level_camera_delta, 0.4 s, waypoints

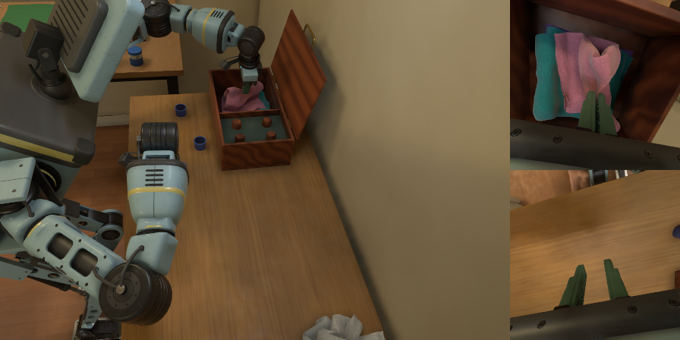R -154 788 594, 0 100 0, -17 0 99, 28. L 28 857 1144, -3 99 15, -17 -15 97, 2. Base. Camera 959, 5 74 67, 100 -7 0

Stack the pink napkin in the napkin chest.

R500500500 L495524533506500501498
